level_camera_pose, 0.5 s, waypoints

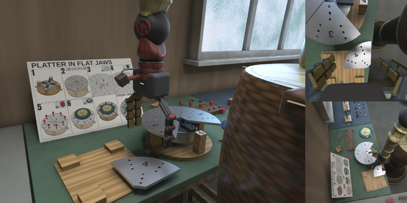R 0 267 502, 1 100 0, 62 0 -78, 132. Camera 1202, 1 32 95, 100 -3 0
R500567375501600500562500422132

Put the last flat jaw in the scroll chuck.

R497579367500600499496499400132
